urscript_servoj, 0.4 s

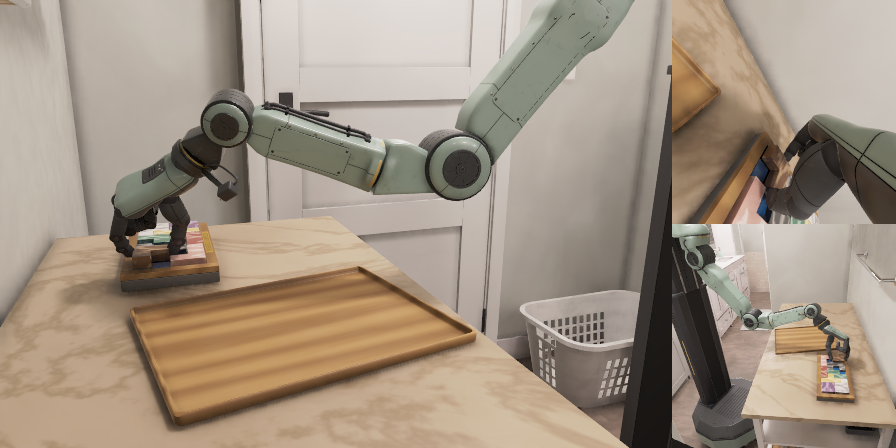R joints -9 32 77 -16 -66 -20, 804 53 54, 18 -44 -88, 94 35 2, 31, tips 20 22 148, 19 89 150, 8 54 75, -14 52 68. Torso joints 599. Base. Camera 455 892 316, 5 -97 -25, -100 -5 -1
servoj([-0.1634, 0.5533, 1.3515, -0.2812, -1.1462, -0.3421])
rq_move(187)
set_thumb([0.020, 0.022, 0.148])
set_index([0.019, 0.089, 0.150])
set_middle([0.008, 0.054, 0.075])
set_ring([-0.014, 0.052, 0.068])
set_torso([0.599])
set_base([0.000, 0.000, 0.0000])

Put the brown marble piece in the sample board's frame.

servoj([-0.1651, 0.5506, 1.3433, -0.2840, -1.1358, -0.3369])
rq_move(221)
set_thumb([0.023, 0.061, 0.137])
set_index([0.025, 0.052, 0.139])
set_middle([0.008, 0.054, 0.076])
